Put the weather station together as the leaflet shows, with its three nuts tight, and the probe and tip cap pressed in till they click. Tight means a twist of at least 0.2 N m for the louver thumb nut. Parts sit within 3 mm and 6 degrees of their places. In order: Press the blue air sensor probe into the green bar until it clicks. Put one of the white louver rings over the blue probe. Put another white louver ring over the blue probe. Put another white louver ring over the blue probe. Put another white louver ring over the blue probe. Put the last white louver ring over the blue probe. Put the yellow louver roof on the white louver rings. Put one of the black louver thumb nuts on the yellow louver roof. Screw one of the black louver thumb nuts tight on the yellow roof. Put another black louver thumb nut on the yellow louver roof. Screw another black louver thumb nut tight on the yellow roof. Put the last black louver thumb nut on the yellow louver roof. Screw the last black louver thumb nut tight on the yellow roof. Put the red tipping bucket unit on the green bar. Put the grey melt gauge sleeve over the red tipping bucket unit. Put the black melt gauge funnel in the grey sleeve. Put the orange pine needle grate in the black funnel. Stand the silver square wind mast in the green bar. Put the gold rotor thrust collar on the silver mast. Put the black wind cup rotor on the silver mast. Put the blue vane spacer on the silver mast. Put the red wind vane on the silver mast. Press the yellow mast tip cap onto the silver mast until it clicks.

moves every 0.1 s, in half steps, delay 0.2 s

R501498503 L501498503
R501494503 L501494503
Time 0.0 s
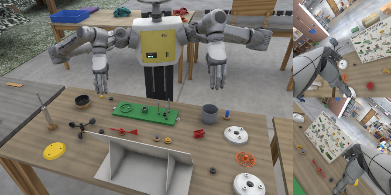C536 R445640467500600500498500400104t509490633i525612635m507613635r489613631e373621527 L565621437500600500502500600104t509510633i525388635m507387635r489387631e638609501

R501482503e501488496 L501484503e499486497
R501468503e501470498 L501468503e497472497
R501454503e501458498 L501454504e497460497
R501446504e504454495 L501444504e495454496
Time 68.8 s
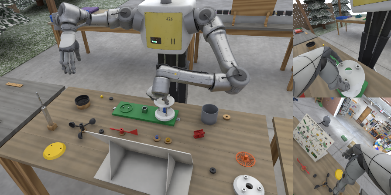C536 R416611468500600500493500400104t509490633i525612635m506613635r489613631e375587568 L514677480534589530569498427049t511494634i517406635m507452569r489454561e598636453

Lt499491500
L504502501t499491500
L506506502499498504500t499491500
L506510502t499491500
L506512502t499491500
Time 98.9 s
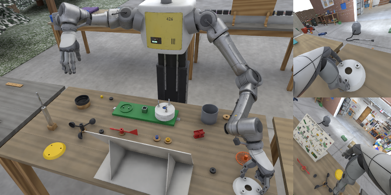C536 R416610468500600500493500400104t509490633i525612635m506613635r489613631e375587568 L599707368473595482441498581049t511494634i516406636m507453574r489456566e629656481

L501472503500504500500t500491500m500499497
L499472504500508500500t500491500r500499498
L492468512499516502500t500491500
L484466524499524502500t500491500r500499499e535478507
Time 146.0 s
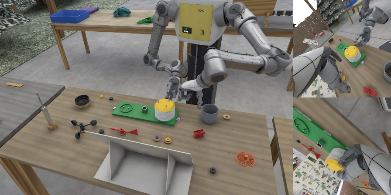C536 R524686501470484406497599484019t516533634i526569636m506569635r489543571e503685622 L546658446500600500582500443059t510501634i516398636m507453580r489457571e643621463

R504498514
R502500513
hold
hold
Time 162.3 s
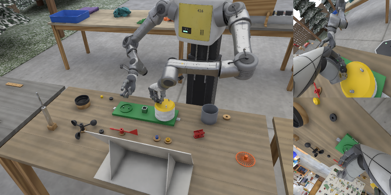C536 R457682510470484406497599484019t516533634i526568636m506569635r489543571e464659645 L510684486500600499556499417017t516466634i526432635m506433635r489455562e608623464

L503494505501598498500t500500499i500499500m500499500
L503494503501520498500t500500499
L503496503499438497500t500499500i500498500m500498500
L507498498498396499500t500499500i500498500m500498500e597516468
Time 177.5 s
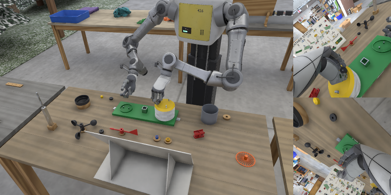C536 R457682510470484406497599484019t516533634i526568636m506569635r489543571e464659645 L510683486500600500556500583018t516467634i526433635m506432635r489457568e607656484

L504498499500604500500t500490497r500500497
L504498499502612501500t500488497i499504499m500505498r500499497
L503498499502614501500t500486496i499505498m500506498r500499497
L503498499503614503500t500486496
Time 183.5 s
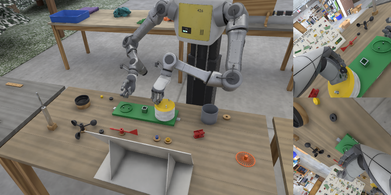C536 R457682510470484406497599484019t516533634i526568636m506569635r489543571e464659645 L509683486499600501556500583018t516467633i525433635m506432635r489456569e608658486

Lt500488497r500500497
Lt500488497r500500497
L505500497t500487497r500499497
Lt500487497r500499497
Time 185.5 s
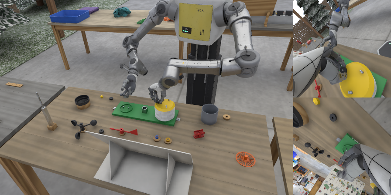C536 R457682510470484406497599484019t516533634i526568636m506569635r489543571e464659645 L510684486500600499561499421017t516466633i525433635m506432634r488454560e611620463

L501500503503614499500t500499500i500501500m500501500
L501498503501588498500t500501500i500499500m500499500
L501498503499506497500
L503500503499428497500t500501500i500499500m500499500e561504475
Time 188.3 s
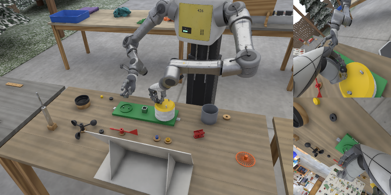C536 R457682510470484406497599484019t516533634i526568636m506569635r489543571e464659645 L510684486500600499564499423017t516465634i526431636m506433635r489455562e612620462

L503498503501614498500t500497499i500502499m500501499r500500501
L503496503501600498500t500500499i500499500m500499500r500501501e392482541
L503498503501524498500t500500499
L503498503499442497500t500500499i500498500m500499500
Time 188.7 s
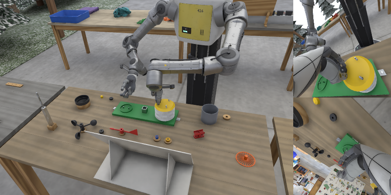C536 R457682510470484406497599484019t516533634i526568636m506569635r489543571e464659645 L510684486500600500489500401018t516467634i526431635m506433635r489455561e591618468

L506498500498398499500t500500501m500498500e595510466
L506498500500388500500t500502500i500496500m500497500
L504498501499386502500m500497500
L501500503499386502500
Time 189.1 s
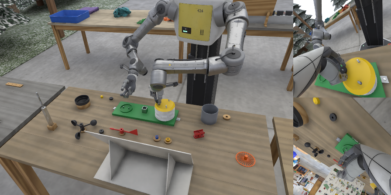C536 R457682510470484406497599484019t516533634i526568636m506569635r489543571e464659645 L510684485501600499529499404023t515468634i526429635m506430635r489456562e596618466

L503500505501390503500r500500501e586544501
L503498505501392504500t500501500r500501505e571582521
L503498505499390504500t500501501m501499500r500501506
L500498506499388504500i500502500m501500501r500501508
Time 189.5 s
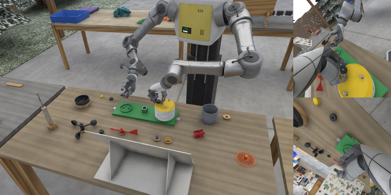C536 R457682510470484406497599484019t516533634i526568636m506569635r489543571e464659645 L510684486502600500589498455026t515470633i526426636m506428635r489456562e615622462

L499498504497386503500t500497501i500505500m501504501
L499498504497386503500t501495500i500505500
L499498502497386501500t501495500i500505500m500501499
L501500503496392501500t500495498i499503499m499503498
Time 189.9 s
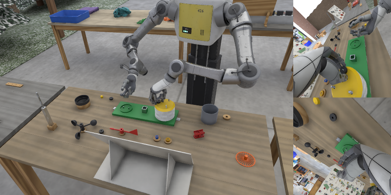C536 R457682510470484406497599484019t516533634i526568636m506569635r489543571e464659645 L510684486501600501594499533024t515469634i526430636m507428636r489457571e620642471

L501498504496426499500t501491497i499505498m499505498r500499497
L501498504t501489497r500500497
Lt501488497i499505499m500504499r500500497
L502498501498500499500t501487497i499505499r500500497
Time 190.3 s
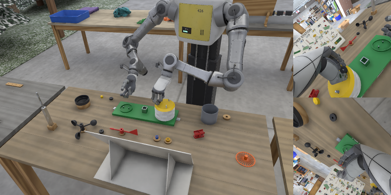C536 R457682510470484406497599484019t516533634i526568636m506569635r489543571e464659645 L510684486499600501557500582019t516467634i526432635m506433634r489456569e609656484

L501498503498504499500t501487496i499506498m500504498r500500497
L499498502500540500500t501485496i499507498m500505498r500500497
L500498500500584500500t501487496r500499497e562452446
L502498501502608501500t501486496r500499497
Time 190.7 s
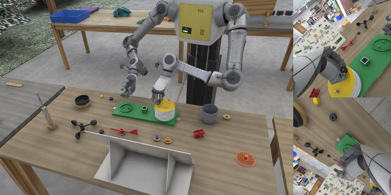C536 R457682510470484406497599484019t516533634i526568636m506569635r489543571e464659645 L510684486500600500560500580018t516466634i525432635m506433634r489457566e608656484

L502498501502612501500t501485496i499507498r500499497
L501498503503614503500t501485496i499508498r500499498
L501498503503614503500t501485496
L504498501504612501500t500485496r500499499
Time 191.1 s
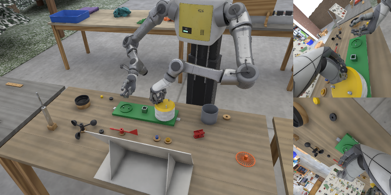C536 R457682510470484406497599484019t516533634i526568636m506569635r489543571e464659645 L510684486501600499599499517017t516466634i525432635m506434634r489455562e619644473

L502500501502608501500t500485496r499499499
L502498501503608499500t500487496
L503498503503610499500t500488496
L503498505504614499500t500489497
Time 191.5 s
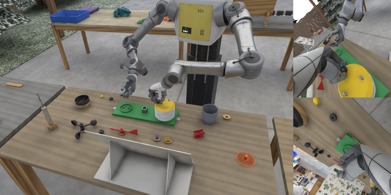C536 R457682510470484406497599484019t516533634i526568636m506569635r489543571e464659645 L510684485500600499581499441017t516465634i526431636m506434634r489454561e616622462

L503498505504614499500t499491497i499508497m500503499
L505498504503614499500t500496499i500503499m500501500
L505498504499612497500t500499500i500499500m500499500
L505496504499578497500t500499500i500498501
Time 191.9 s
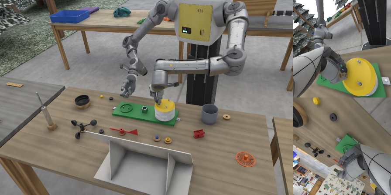C536 R457682510470484406497599484019t516533634i526568636m506569635r489543571e464659645 L509684486499600501513501401017t516466634i526431635m506434634r488454560e597618465

L505496504499534497500t500499500m501499500
Lt500499499i500498500m500499500
Lt500500499i500497500m500498500
L502500501t500501499i500496500m500496500
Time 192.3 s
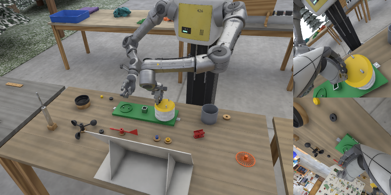C536 R457682510470484406497599484019t516533634i526568636m506569635r489543571e464659645 L510684486500600501468501405022t515469635i526429636m506432635r488454560e582617471

hold
L502498501500496500500m500499500
L504498499500462500500e526502485
L504500499498420499500
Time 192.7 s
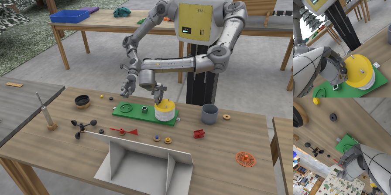C536 R457682510470484406497599484019t516533634i526568636m506569635r489543571e464659645 L510684486500600500468500405027t515470634i526425636m506429635r488454560e582617472

L504500499500394500500
L504498499499386502500r500501502e610510464
L504500499499386502500
L504500499499386504500t500501501i500503500m501499501r501502510
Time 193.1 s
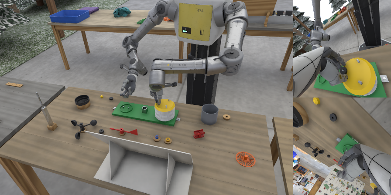C536 R457682510470484406497599484019t516533634i526568636m506569635r489543571e464659645 L510684486502600500525499403027t515470634i526426636m506429634r488454560e594618466

L503498503501388504500t500498501i500507499m501503501e592536496
L504498506501394504500t500497500i500508499e575572516
L503496503500424506500t501495500i500507500m500505500r500500502
L501496503500464506500t501495500i499500500m500501500
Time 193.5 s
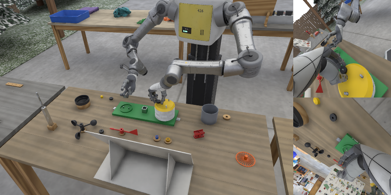C536 R457682510470484406497599484019t516533634i526568636m506569635r489543571e464659645 L510684486502600500587498451023t515470634i526430636m507430635r489456570e614620462

Lt500499500i499502500m500503499
Lt501486495i499508497m499509496r500500499
L502500501500532500500t503473490i498515495m499514494r500500497
L503502499499574497500t504466485i497518493m499517492
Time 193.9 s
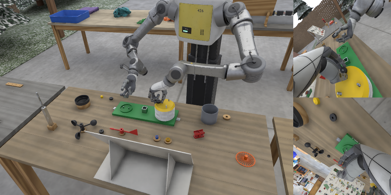C536 R457682510470484406497599484019t516533634i526568636m506569635r489543571e464659645 L510684486500600500597500475020t516468635i525433636m507431636r489456571e621629465

L503500499500600500500t503468486r500500497e430446488
L501498498500610500500t503468486r500500497
L500498500502614501500t503469486r500500497
L500498500503614499500t503469486r500500497
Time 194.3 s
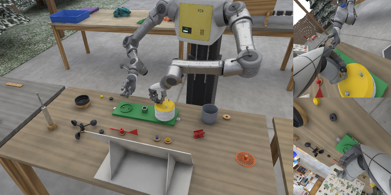C536 R457682510470484406497599484019t516533634i526568636m506569635r489543571e464659645 L510684486500600500571500429016t516465634i525433635m507433635r489456567e614620462

L499496502501614498500t503469486r500499497
L501496504501614498500t503469487r500499497e379472543
L501496504501588498500t502469487r500499497
L501496504499544497500t502468487r500499498
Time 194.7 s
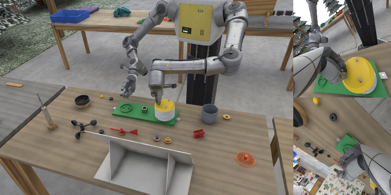C536 R457682510470484406497599484019t516533634i526568636m506569635r489543571e464659645 L510684486500600500497500400016t516465633i525434635m507433635r489456563e593618467

L503496503t502468486r500499499
Lt502468486m499514493r500498499
Lt502469488m499513494
Lt501484495i499508497m500507497r499500500
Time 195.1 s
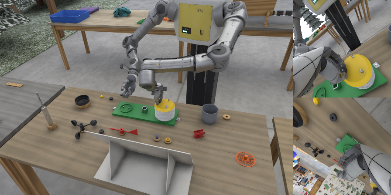C536 R457682510470484406497599484019t516533634i526568636m506569635r489543571e464659645 L510684486500600500469500405016t516466634i525433635m507434635r489454561e582615471

Lt500501500i501500500m501500500r500501501
Li500499500m501499500
hold
Lt500499500i499499500m500499500
Lt500500499i500498500m500498500
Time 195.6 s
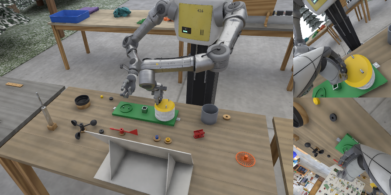C536 R457682510470484406497599484019t516533634i526568636m506569635r489543571e464659645 L509684486501600500468500405020t515469634i525432636m506433635r489454561e581615471

Lt499504499i500495500m500494500r500501501
Lt499505500i500494500m500494500r500502505
Li500496500r500502507
Lt500501501i501500500m501500500r500501509
L504498501500472500500t500498500i501502500m500501500
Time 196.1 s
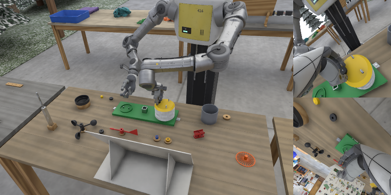C536 R457682510470484406497599484019t516533634i526568636m506569635r489543571e464659645 L510684486501600500468500405029t515472634i525427636m507427635r489455563e581615471

L504500501499428502500t501493499i500504499m500503499r500500501e564506470
L504500499499398502500t500498500i500501500m499500500r500500501
L505498497501388503500i500499500
L504498499501386503500m500499501r500500501e607502467
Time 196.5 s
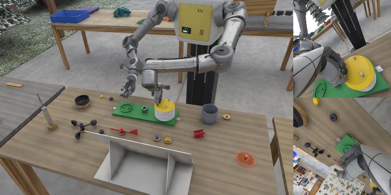C536 R457682510470484406497599484019t516533634i526568636m506569635r489543571e464659645 L509684486501600499491499400028t515471634i526428635m507427635r489456571e587616469

L504498499499388502500t500501500
L504498501499392502500t500497500i500504500m501503500e588512487
L503498505501396504500t501495500i500505500m500505500e580576513
L502496507502412507500i500505500m500505500e562602529
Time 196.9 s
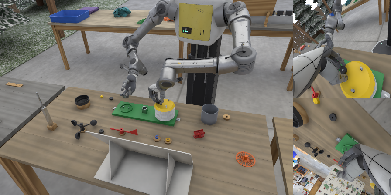C536 R457682510470484406497599484019t516533634i526568636m506569635r489543571e464659645 L510684485502600499566498425028t515471634i526427635m507427636r489456572e608615462

L501496503500450506500t501496500i500499500m500505500
L502498501499484504500t500497499i500502499m500502499
Lt501484495i499509497m500508496r500500498
L502500501500516500500t503471489i498515495m499513493r500500497
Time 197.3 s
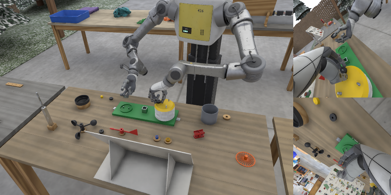C536 R457682510470484406497599484019t516533634i526568636m506569635r489543571e464659645 L510684486500600501596500474021t515468635i526431636m507431636r489456572e620629465

L502500501500556500500t504466485i497516494m499516492r500500497e469456486
L502500501500590500500t504467485m499515493r500500497
L502498501500608500500t503469486i497518494r500500497
L503496505500614500500t503470487i497520493m500513494r500500497
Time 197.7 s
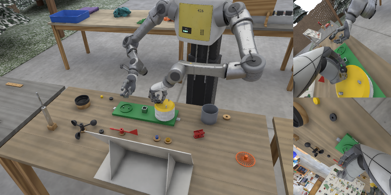C536 R457682510470484406497599484019t516533634i526568636m506569635r489543571e464659645 L510684486501600500591500458016t516465633i526432635m506433634r489456569e618625463

L502496507503614499500t503471488m500512495r500500497
L505498510501616496500t503470487i497524492r500499497
L510496509501616498500t502470487i498524492m500506497r500499497
L512496508499602497500t502469487i498525491m501502499r500499497e397476540
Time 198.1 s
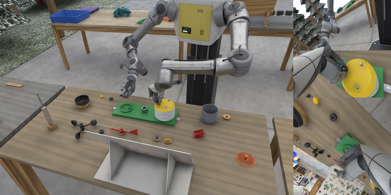C536 R456682510470484406497599484019t516533634i526568636m506569635r489543571e464659645 L509684485499600500535500406012t516463633i525430636m506440633r489456565e600619464

L517498506499560497500t504468486i499522492m500505497r500499498e438478524
L519498500497522497500t504468486
Lt504466485i499521493m500503499r500498499
Lt504467486m500503499
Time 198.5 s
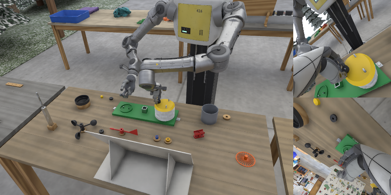C536 R456682511470484406497599484019t516533634i526568636m506569635r489543571e464659645 L508684486499600501470501405009t516464633i524431636m506446630r489455561e582615471

R504496501501500498500t500497500i500502500m500502500 Lt502477492i498513496m500502499r500500499
R504488501500500494500t499494500i500506500m500506500 Lt500495499i499503499m500500499r500501500
R504478501498500487500t499492500i500508500m500507500 L515500499499500497500t500501500i500499500m500499500r500501501
R504468501497500478500
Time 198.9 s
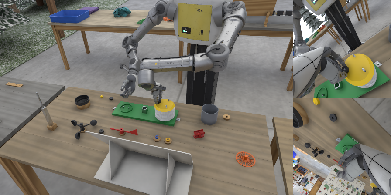C536 R457682510470484406498599484020t516532634i526569636m506569635r489543571e464659645 L508684486499600501468500405009t516465634i526432636m505446630r489453560e581614471

R504458501497498470500 Lt500500499i500499499m500498500
R504452501499498464500 Li500499499m500497500
R501448503502500463500e458448499 Lt500502499i500496500m500493501
R501446504502502461500e458442499 Lt499506500i500493500m501483504r500501504
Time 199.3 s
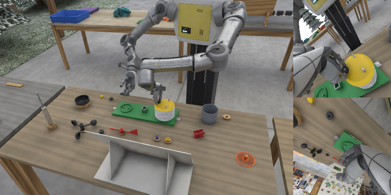C536 R456676510468487406513598482035t514525634i526577636m506576635r489543571e460654645 L508684487500600501468500405013t516468634i526430636m505447629r489454561e581614472

R500446506504502461500e456432500 L516492497t499507500m501477506r500501506
R497446510506500462500e455422502 L515480499t499504501i500498500m502474507r500501506
R491448514507500460500e456412507 L507470498i500501500m502486503r500501505
R482454517509502461500 L501464498500496500500m501499501r500501504
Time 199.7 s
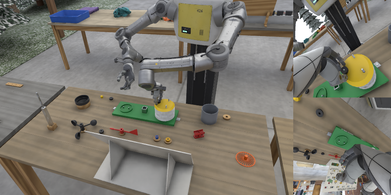C536 R456666511465498406540590483036t514525634i526577636m506576635r489543571e451642646 L509684486500600501468501405028t515472634i526424635m506432633r489455565e581614471

R474462523510504461500 L503464497500490500500m500505500
R470474528512504462500 L512464489500482500500m499506500
R468484534514504464500 L523466480500474500500r500500501
R467490536516504465500 L534478465500468500500m500501500
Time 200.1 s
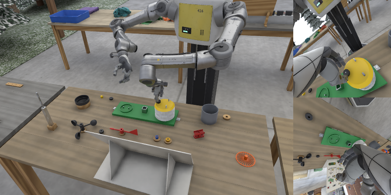C536 R452658515465514407564576487036t514525634i526577636m506576635r489543571e444623649 L510677486500600500471500404034t515474634i526425635m507422636r489456571e583611469

R465492537518504464500 L541492457500466500500
R461494536520506464500 L545502453500464500500e562498478
R461494536521506467500e497448497 L545508453502462501500e561500480
R466494535523506468500 L542510455502462501500
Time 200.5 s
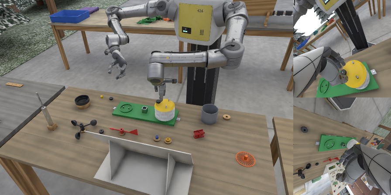C536 R445656522468532411581558492036t514525634i526577636m506576635r489543571e440601652 L516672479500600500492500400033t515474634i526425635m507425635r489456571e595609464

R468498534523506469500 L542512455500464500500
R470510528524508470500 L544512455500464500500
R474524523526508471500 L545510453500464500500
R480536517528508473500 L545510453499464502500
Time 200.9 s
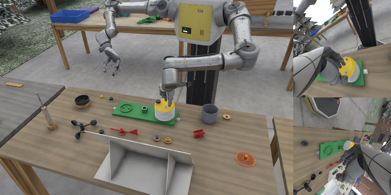C536 R438657530473552419592538494036t514525634i526577636m506576635r489543571e440592653 L524675469501600500519500402033t515474634i526425635m507425636r489456571e609609460

R484544510530510474500 L543512453499464502500e558498496
R489548507529510476500 L542512455500462500500
R492548504531512476500 L544510455500464500500
R495550503532512479500 L541510457500466500500
